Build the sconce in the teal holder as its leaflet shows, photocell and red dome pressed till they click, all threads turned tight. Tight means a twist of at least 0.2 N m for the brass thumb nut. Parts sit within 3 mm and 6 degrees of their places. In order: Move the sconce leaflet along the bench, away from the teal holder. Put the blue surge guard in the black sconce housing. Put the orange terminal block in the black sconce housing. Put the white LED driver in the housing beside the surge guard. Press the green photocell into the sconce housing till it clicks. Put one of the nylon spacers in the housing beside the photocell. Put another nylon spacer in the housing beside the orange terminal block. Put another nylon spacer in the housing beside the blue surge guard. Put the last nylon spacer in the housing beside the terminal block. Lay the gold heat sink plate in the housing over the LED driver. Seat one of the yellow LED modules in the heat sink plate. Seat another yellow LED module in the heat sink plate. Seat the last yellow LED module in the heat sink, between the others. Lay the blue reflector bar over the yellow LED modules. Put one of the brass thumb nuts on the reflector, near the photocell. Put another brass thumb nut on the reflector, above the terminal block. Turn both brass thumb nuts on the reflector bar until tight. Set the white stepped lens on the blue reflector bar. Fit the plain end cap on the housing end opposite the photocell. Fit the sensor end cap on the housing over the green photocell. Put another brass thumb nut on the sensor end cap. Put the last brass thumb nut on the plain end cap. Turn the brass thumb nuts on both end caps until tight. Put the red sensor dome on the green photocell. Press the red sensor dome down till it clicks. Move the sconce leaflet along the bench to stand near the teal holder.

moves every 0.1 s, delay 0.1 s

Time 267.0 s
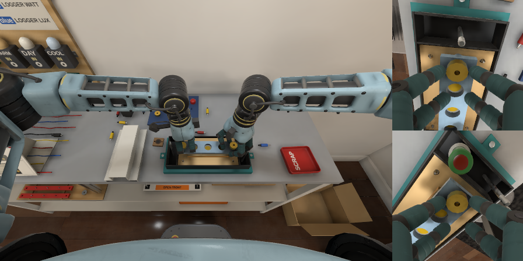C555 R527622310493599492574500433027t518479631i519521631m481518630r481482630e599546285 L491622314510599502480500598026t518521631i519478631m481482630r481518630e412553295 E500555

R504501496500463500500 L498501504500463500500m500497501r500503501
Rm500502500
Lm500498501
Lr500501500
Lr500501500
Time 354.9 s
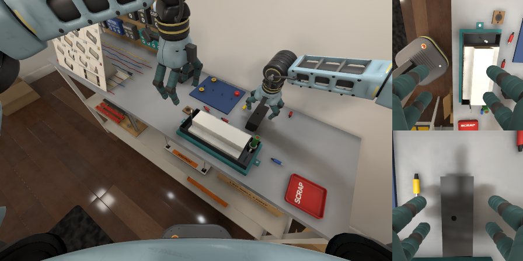C555 R564622356513598517582499443072t519456630i519544631m481544631r481456631e599546285 L488574328501600500558499582066t519541631i519459631m481459631r481541631e420531294 E500555

R503483506484500511500
R502487503489500508500
hold
hold
hold
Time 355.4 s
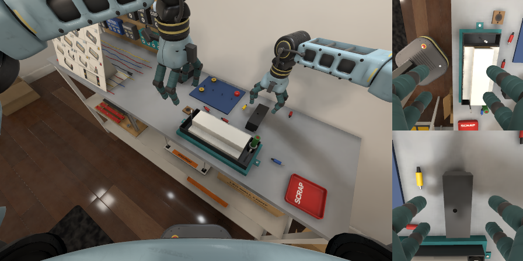C555 R565617357500600500582499443072t519456630i519544631m481544631r481456631e595547288 L488574328501600500558499582066t519541631i519459631m481459631r481541631e420531293 E500555

hold
R500507499499500501500t500506500i500495500m500495500r500506500
R500515499
R500522499498500502500t500506500i500495500m500495500
R500524498498500502500t500504500i500495500m500495500r500505500
R500522498t500504500i500494500m500494500r500506500e493509505
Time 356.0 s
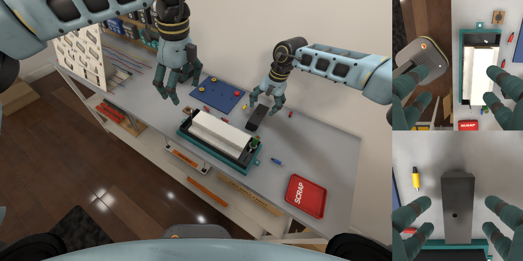C555 R565622357499600498582500443061t519462630i519539631m481539631r481462631e594549289 L488574328501600500558499582066t519541631i519459631m481459631r481541631e420531293 E500555

R500519498t500502500i500497500m500497500r500502500
R499511499
hold
hold
hold
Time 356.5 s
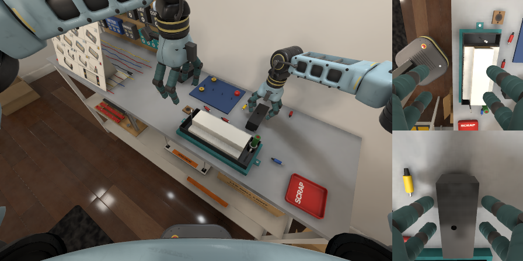C555 R565628357498600497582500443055t519465630i519535631m481536631r481465631e593551290 L488573328501600500558499582066t519541631i519459631m481459631r481541631e420531293 E500555

Rt500506500i500494500m500494500r500506500
Rt500501500i500498500m500498500r500502500
Rt500505500i500492499m500492499r500508499
Rt500505500i500495500m500495500r500505500
Ri500495500m500495500
Rt500500501i500499500m500499500r500501500
